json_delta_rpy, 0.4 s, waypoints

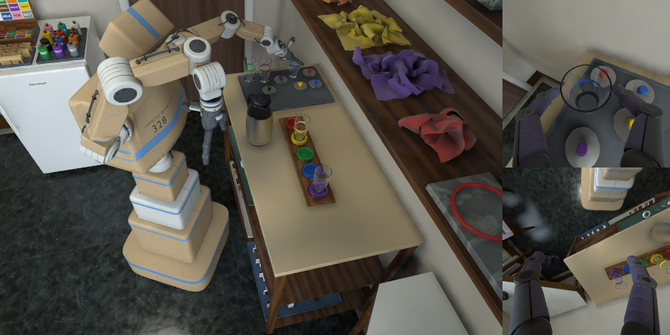R 367 -180 433, 0 0 -100, 0 100 0, 126, tips 0 -74 146, 0 74 147. L 431 819 108, 37 65 -66, 87 -50 0, 84, tips 0 50 146, 0 -50 147. Base. Camera 675 -853 1205, -17 61 -77, 96 29 2

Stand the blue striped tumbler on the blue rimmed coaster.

{"right": {"position": {"x": 0.0, "y": 0.1, "z": -0.1}}, "left": {"position": {"x": 0.1, "y": 0.0, "z": 0.1}, "grip": 0.56, "thumb": {"thumb_x": 0.0, "thumb_y": -5.2, "thumb_z": 0.0}, "index": {"index_x": 0.0, "index_y": 8.4, "index_z": 0.0}}}
